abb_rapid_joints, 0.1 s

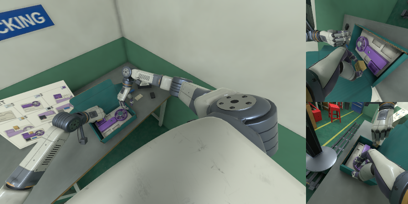R joints 48 26 -54 64 92 -90 -68, 508 -139 901, -30 -5 -95, -17 99 0, 20, tips 15 29 124, 24 64 126, 7 65 126, -10 40 66, -22 39 59. L joints 39 32 -60 102 47 -57 -48, 536 57 921, 50 12 -86, 4 99 16, 16, tips 15 -26 124, 16 -68 125, 7 -45 63, -10 -42 57, -22 -41 52. Torso joints 819. Base. Camera 107 -42 1518, 45 -33 -83, -60 -80 0
T_ROB_R: MoveAbsJ [48.0,26.5,-53.8,64.4,91.6,-89.5,-68.3], vmax, fine, tool0;
T_ROB_R: g_MoveTo 20.2;
T_ROB_R: Set_thumb [15.3,29.3,124.4];
T_ROB_R: Set_index [23.6,64.3,125.6];
T_ROB_R: Set_middle [6.7,64.7,125.5];
T_ROB_R: Set_ring [-9.8,40.1,66.2];
T_ROB_R: Set_little [-21.7,39.4,59.3];
T_ROB_L: MoveAbsJ [38.7,32.2,-59.6,102.0,46.7,-56.7,-48.3], vmax, fine, tool0;
T_ROB_L: g_MoveTo 15.5;
T_ROB_L: Set_thumb [15.0,-25.8,123.8];
T_ROB_L: Set_index [15.7,-68.0,125.1];
T_ROB_L: Set_middle [6.5,-44.6,62.7];
T_ROB_L: Set_ring [-10.2,-41.5,56.6];
T_ROB_L: Set_little [-21.7,-41.3,51.5];
Set_torso [819.0];
Set_base [0.0,0.0,0.0];

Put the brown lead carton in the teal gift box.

T_ROB_R: g_MoveTo 20.0;
T_ROB_R: Set_thumb [15.7,29.0,124.3];
T_ROB_R: Set_index [23.6,64.2,125.6];
T_ROB_R: Set_ring [-9.8,40.1,66.3];
T_ROB_R: Set_little [-21.3,39.4,58.7];
T_ROB_L: MoveAbsJ [37.0,24.1,-60.3,96.0,35.3,-55.7,-39.6], vmax, fine, tool0;
T_ROB_L: g_MoveTo 0.5;
T_ROB_L: Set_thumb [15.5,-35.6,121.6];
T_ROB_L: Set_index [17.1,-58.7,122.7];
T_ROB_L: Set_middle [6.5,-44.8,62.5];
T_ROB_L: Set_ring [-10.2,-43.5,55.6];
T_ROB_L: Set_little [-21.7,-42.3,50.5];
Set_base [0.0,0.1,0.0];
